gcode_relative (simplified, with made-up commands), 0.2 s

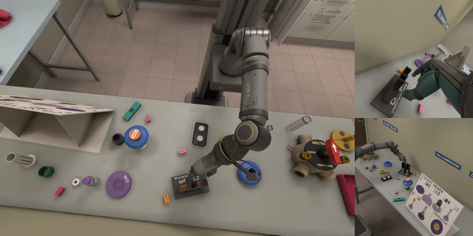R 662 -171 151, 24 2 -97, 28 -96 5, 27, tips 12 12 105, 13 67 106, 5 36 62. Base. Camera 710 -254 680, -42 -1 -91, -9 100 3

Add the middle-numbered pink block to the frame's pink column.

G91 G1 X-28.7 Y-19.7 Z-7.8 A-4.1 B6.5 C0.0 S27.6
